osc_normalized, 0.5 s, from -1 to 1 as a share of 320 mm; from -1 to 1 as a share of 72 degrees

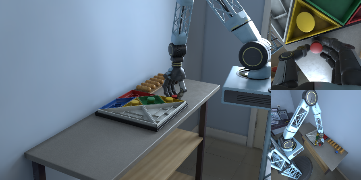R 487 -168 41, 0 0 -100, 87 -50 0, 38, tips 0 -30 175, 30 28 177, 0 31 178, -30 28 177. Camera -6 1749 805, 34 -87 -35, -93 -36 0

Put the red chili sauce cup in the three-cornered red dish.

[0.001, 0.000, 0.037, 0.000, 0.000, 0.000, 0.73, 0.000, 0.033, -0.012, 0.000, -0.027, -0.006, 0.000, -0.048, -0.014, 0.000, -0.028, -0.007]
